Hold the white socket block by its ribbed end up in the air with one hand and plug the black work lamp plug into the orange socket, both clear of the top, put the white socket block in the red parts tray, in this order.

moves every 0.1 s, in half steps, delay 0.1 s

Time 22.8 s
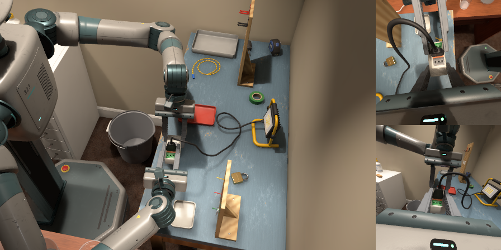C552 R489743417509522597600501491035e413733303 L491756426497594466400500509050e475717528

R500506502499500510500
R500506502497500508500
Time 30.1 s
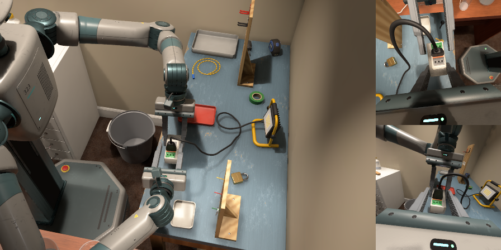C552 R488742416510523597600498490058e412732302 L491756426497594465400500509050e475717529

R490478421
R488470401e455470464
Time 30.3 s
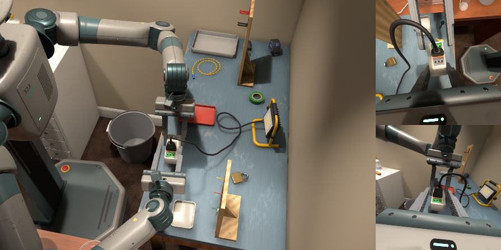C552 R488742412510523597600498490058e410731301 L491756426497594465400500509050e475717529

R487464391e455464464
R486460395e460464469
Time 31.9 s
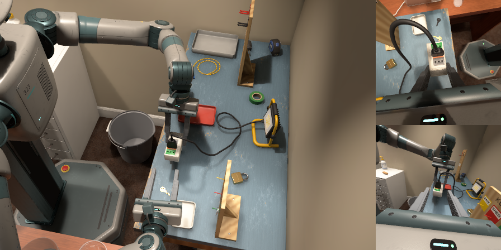C552 R486733386510523597600498490058e399723292 L493756430493594465402500521050e475717530

L524506554500546500500
L526506556500546500500
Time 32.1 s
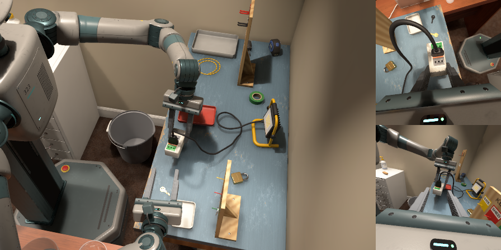C552 R486733386510523597600498490058e399723292 L495757434488593466406500534050e474717533

L526506556500546498500
L526506556500548498500
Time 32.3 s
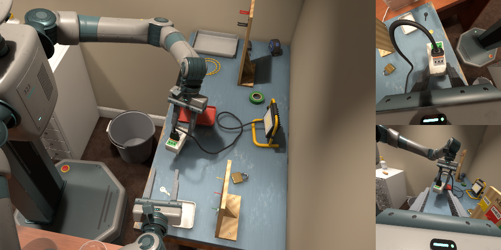C552 R486733386510523597600498490058e399723292 L497758439483593468411500546050e474717534

L526506556500548500500
L525506558500548500500
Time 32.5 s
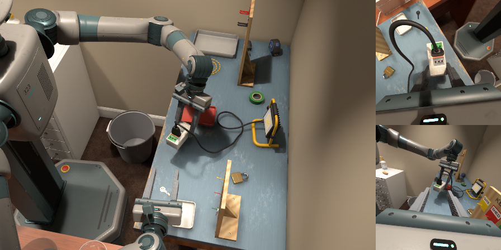C552 R486733386510523597600498490058e399723292 L500759444479593472420500561050e474716535

L525506558500546500500
L527506558500546498500
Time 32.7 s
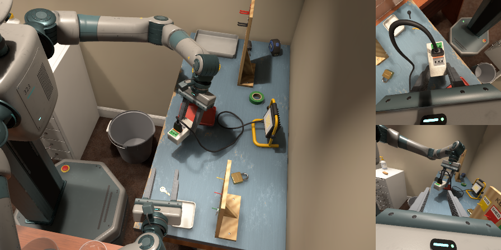C552 R486733386510523597600498490058e399723292 L502759449475593475429500571050e474715535

L527506558500548500500
L525506558500548500500e507476493
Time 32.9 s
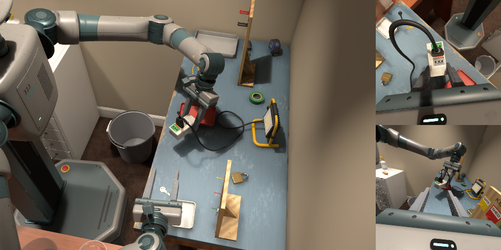C552 R486733386510523597600498490058e399723292 L505760454472593478440500580050e474714535

L525506558500548500500e509466493
L527506558500548498500e508458495
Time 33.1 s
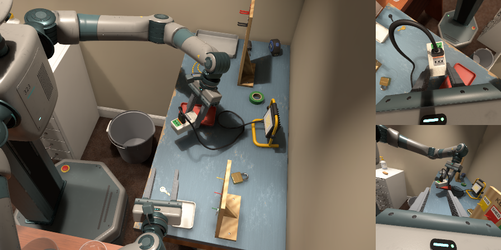C552 R486733386510523597600498490058e398723292 L507761457469593481448500586050e474714535

L527506560500548500500e509456491
L529506561500546500500e509454489
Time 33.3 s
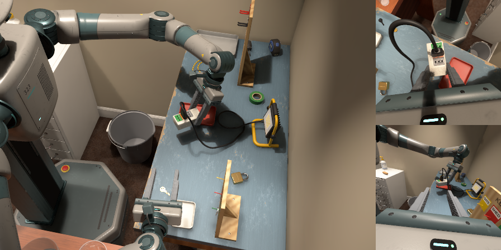C552 R486733386510523597600498490058e399723292 L509761462467593486461500592050e475710535

L529506561500546500500e509458485
L529506559500546498500e509464483
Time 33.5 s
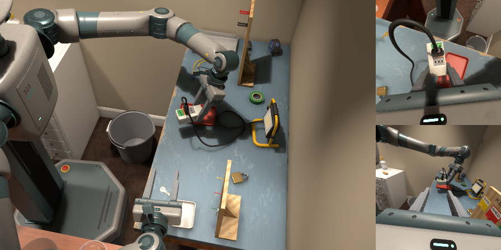C552 R485733386510523597600498490058e398723292 L512762467465593490473500596050e476706535

L529510559500548498500e510470479
L528518556500548498500e510476477
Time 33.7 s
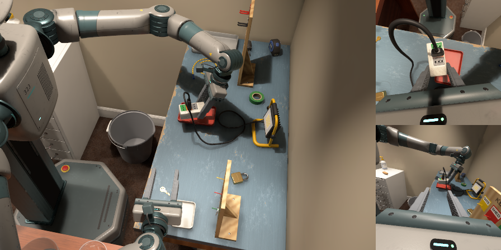C552 R486733386510523597600498490058e398723292 L515763473464593496490501600050e476702533

L524542550500544500500e506494476
L517564539500536500500
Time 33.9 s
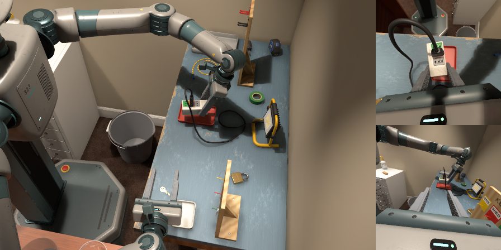C552 R486733386510523597600498490058e398723292 L517765476464593500501501600050e477701533

L510572525500526500500
L503562512500516498500
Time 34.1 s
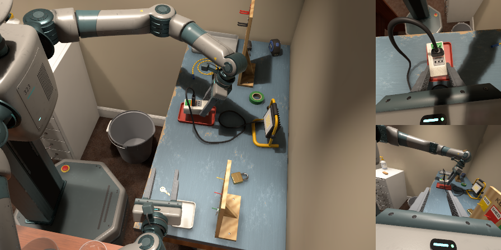C552 R485733386510523597600498490058e398723292 L518771479464593503511501599050e477701531

L500544506
L498530502500504498500
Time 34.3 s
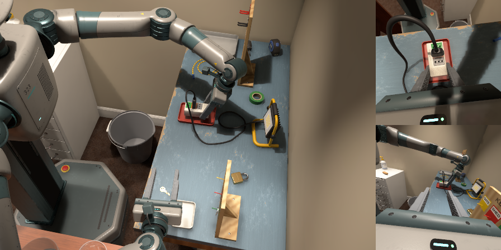C552 R486733386510523597600498490058e398723292 L519777480464593505516500599050e477705530

hold
L498506502500502500500
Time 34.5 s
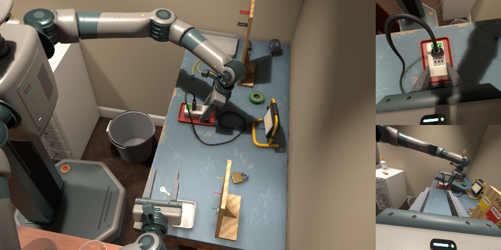C552 R485733386510523597600498490058e398723292 L519779480465593506516500599050e477706530

L498502502
hold
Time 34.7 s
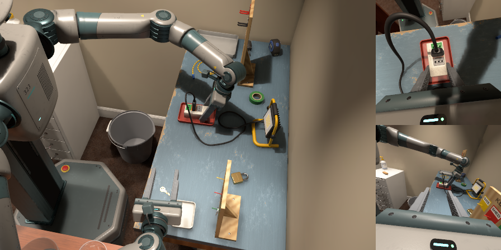C552 R485733386510523597600498490058e398723292 L519779480464593506517500599050e477706529

hold
hold
hold
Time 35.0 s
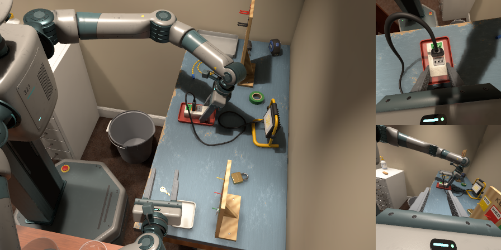C552 R485733386510523597600498490058e398723292 L519779480464593506517500599050e477706529

L498502502500500498517
hold
